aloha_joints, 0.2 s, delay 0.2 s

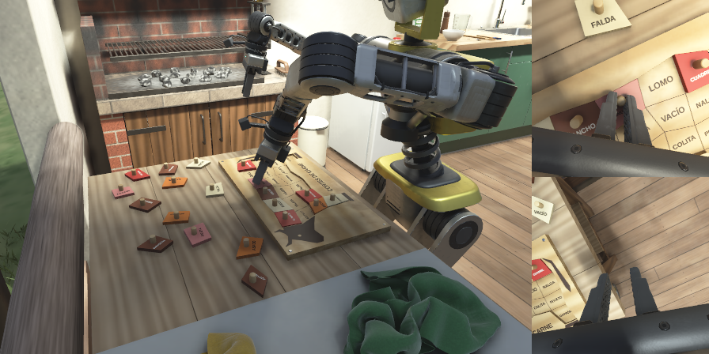R joints 137 104 -115 127 -93 102 33, 315 -422 171, 24 -4 -97, -15 -99 0, 25. L joints 106 -3 -118 105 -106 53 84, 371 -99 33, 31 -20 -93, -53 -85 0, 10. Torso joints 389. Base. Camera 613 746 498, -26 -84 -47, -95 30 0
[1.846, -0.054, -2.059, 1.836, -1.845, 0.934, 1.460, 0.09, 2.398, 1.808, -2.006, 2.218, -1.630, 1.774, 0.571, 0.23, 0.389, 0.000, 0.000, 0.000]

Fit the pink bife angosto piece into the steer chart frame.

[1.846, -0.053, -2.059, 1.836, -1.846, 0.934, 1.460, 0.23, 2.398, 1.808, -2.006, 2.218, -1.630, 1.774, 0.571, 0.23, 0.389, 0.000, 0.000, 0.000]
